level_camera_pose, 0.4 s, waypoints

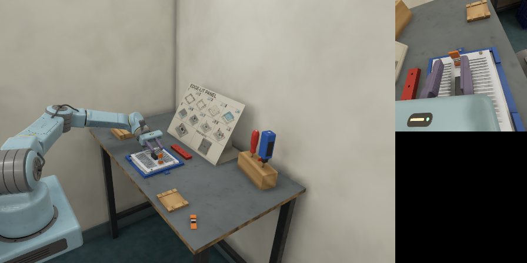R -167 601 1069, 57 31 -76, -80 1 -60, 32. Base. Camera 1481, 2 43 90, 100 -4 0
R458650517557531424420501440032 B500500500

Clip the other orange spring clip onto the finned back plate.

R463645507550552431417508445032
